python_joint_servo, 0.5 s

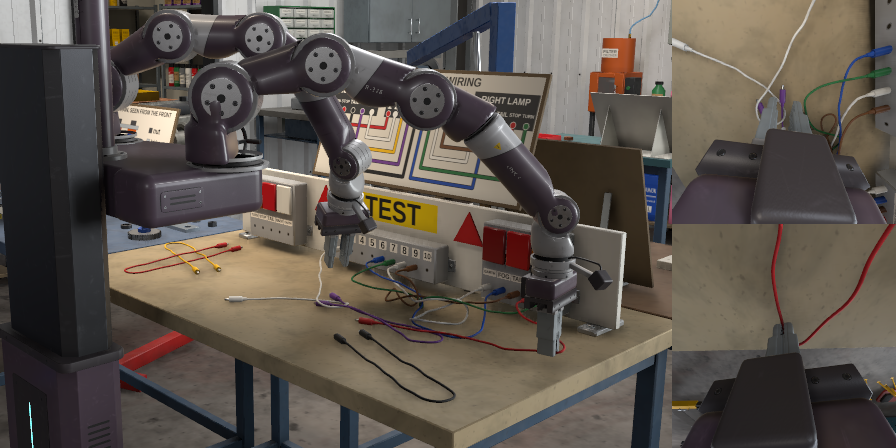R joints 45 72 24 41 0 42 -144, 429 -554 33, 1 0 -100, 99 17 1, 3. L joints -46 56 22 73 -30 41 138, 411 -71 91, 15 32 -94, 92 -40 1, 21. Torso joints 873. Base. Camera -748 -1298 530, 67 71 -21, 73 -69 0
right.servo_j([0.781, 1.259, 0.418, 0.719, 0.004, 0.737, -2.522])
right.gripper.move(0.003)
left.servo_j([-0.805, 0.983, 0.387, 1.267, -0.525, 0.708, 2.405])
left.gripper.move(0.021)
torso.move(0.873)
base.move(0.000, 0.000, 0.000)

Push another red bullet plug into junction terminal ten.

right.servo_j([0.781, 1.258, 0.418, 0.720, 0.004, 0.737, -2.522])
right.gripper.move(0.000)
left.servo_j([-0.796, 0.999, 0.392, 1.257, -0.079, 0.523, 2.383])
